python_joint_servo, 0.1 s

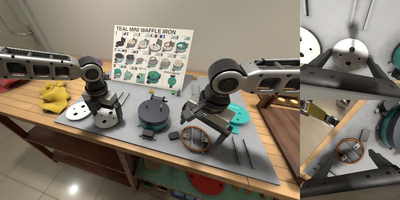R joints 100 47 -102 125 93 -82 121, 350 -156 64, 0 0 -100, 71 71 0, 110. L joints 106 41 -119 103 98 -70 -137, 441 185 30, 0 0 -100, -27 -96 0, 110. Torso joints 396. Base. Head 1 42. Camera 124 2 405, 74 1 -67, 2 -100 0
right.servo_j([1.742, 0.826, -1.789, 2.175, 1.616, -1.432, 2.120])
right.gripper.move(0.110)
left.servo_j([1.852, 0.713, -2.076, 1.803, 1.713, -1.216, -2.400])
left.gripper.move(0.110)
torso.move(0.396)
base.move(0.000, 0.000, 0.000)
head.move(0.018, 0.733)

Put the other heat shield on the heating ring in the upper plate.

right.servo_j([1.735, 0.825, -1.792, 2.174, 1.607, -1.428, 2.121])
